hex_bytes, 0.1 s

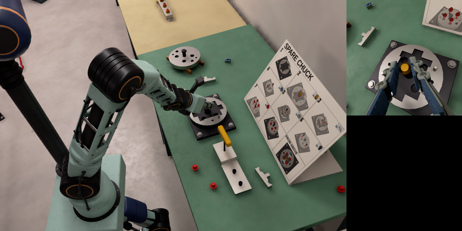R 15 932 875, 41 73 55, 80 1 -60, 25. Base. Camera 1015, -9 75 66, 99 12 0

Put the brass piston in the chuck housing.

7E580C804800800800FFE800800800
